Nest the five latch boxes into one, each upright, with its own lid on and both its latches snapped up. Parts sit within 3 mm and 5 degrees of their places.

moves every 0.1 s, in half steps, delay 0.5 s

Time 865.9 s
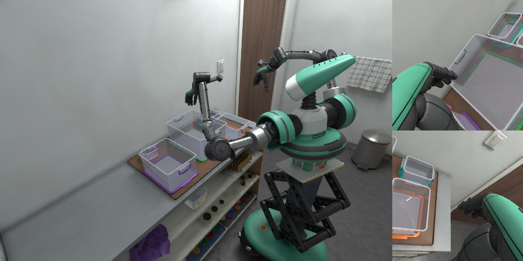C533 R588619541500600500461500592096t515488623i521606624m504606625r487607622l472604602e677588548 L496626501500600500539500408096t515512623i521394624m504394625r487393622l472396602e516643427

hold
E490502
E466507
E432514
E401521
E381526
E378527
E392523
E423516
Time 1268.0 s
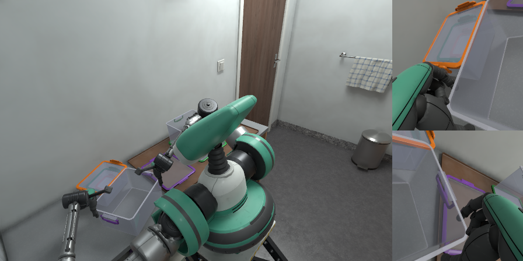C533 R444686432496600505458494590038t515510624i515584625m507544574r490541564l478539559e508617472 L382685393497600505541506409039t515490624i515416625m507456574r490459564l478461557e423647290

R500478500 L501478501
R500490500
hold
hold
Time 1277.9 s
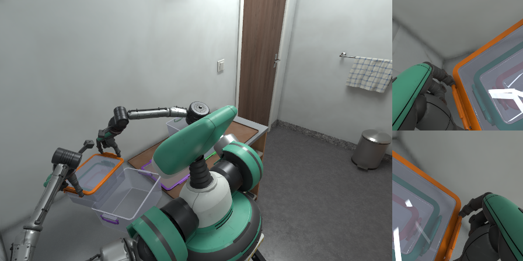C533 R394646433499600497406500533053t511501624i513593625m507545563r490543555l478542550e496616459 L376646381501600504595500468054t512500625i513408626m507455563r490458556l478458551e397630292

B474467497
B480474498
B487484499
hold
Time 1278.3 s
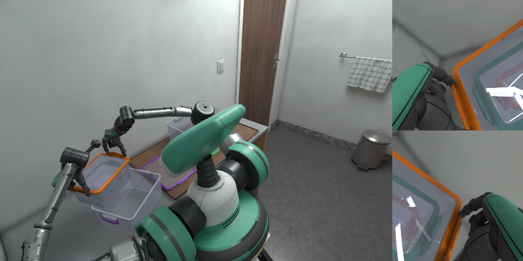C533 R406646435499600497406500534053t511501624i513593625m507545563r490543555l478542550e508616461 L388646384501600504595500467054t512500625i513408626m507455563r490458556l478458551e409630294

hold
L494500500
hold
hold
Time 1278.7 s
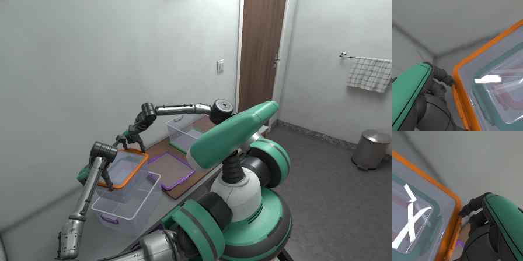C533 R422646438498600496406499534053t511501624i513593625m507545563r490543555l478542550e523616463 L404645387501600503594501467054t512500625i513408626m507455563r490458556l478458551e423630297

R503498492 L507498504
R497504489500496500500 L503506503
R493510490500496500500t506519501 L499512504
R494512491 L499512504
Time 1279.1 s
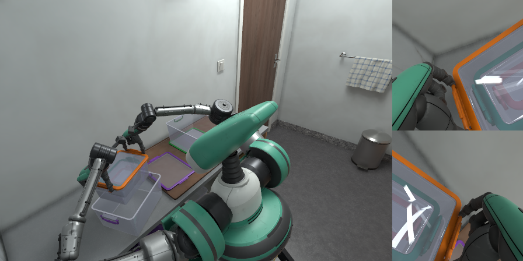C533 R420647438499600497406500534053t511501624i513593625m507545563r490543555l478542550e523616463 L402646386501600504594500467054t512500625i513408626m507455563r490458556l478458551e423630297

R497510491 L500510506
R499508493 L503508506
L506504506
hold
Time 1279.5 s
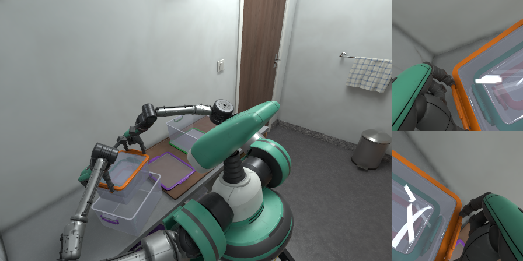C533 R421648437499600497406500533053t511501624i513593625m507545563r490543555l478542550e523616463 L403647386501600503594500467054t512500625i513408626m507455563r490458556l478458551e423630296

L503498506
hold
R500498492t505518501i503483501 L504498504t504486501i503514501r500499499
R501502493t505516501i503484501 L510502504500500500500t504487501i503512501
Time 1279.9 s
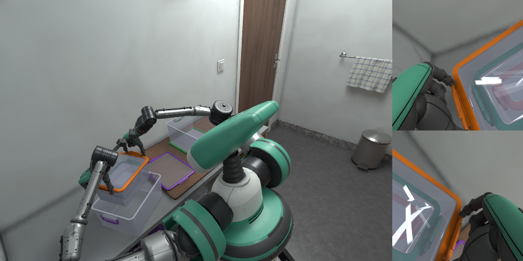C533 R420650438499600497406500533053t511500624i513593625m507545563r490543555l478542550e523617463 L402650387501600503594500467054t511500625i512407626m507455563r490458556l478458551e423631296

R503508494499496501500t505515501i503486501 L513508504t504489501i503511501
R504520496t505514501i503487501 L514520506500498500500t504490501i503510501
R503534494499496501500t505513501 L513534504t504491501
R501546493i503488501 L510546504t504492501i503509501
